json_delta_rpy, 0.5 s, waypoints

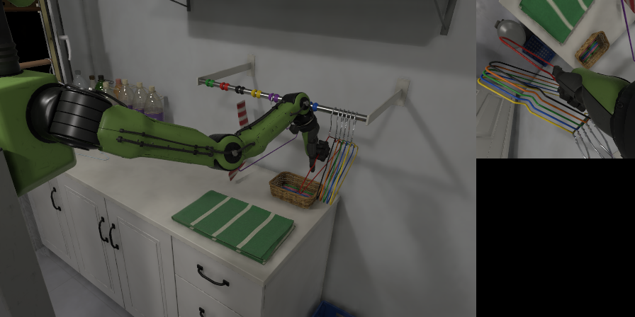R 606 -608 1227, 4 -91 -41, 42 39 -82, 0, tips 54 100 78, 23 47 56, 5 45 54, -12 44 52. Base. Camera -416 -718 1733, 82 35 -46, 40 -92 2

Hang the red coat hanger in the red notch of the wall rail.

{"arm": {"position": {"x": 0.2, "y": -0.2, "z": -1.7}, "rotation": {"roll": 0.4, "pitch": 0.4, "yaw": 0.0}, "thumb": {"thumb_x": 0.1, "thumb_y": -0.1, "thumb_z": 0.1}, "index": {"index_x": 0.2, "index_y": 2.0, "index_z": -0.9}, "middle": {"middle_x": 0.0, "middle_y": 2.3, "middle_z": -0.8}, "ring": {"ring_x": -0.5, "ring_y": 0.6, "ring_z": -4.3}}}
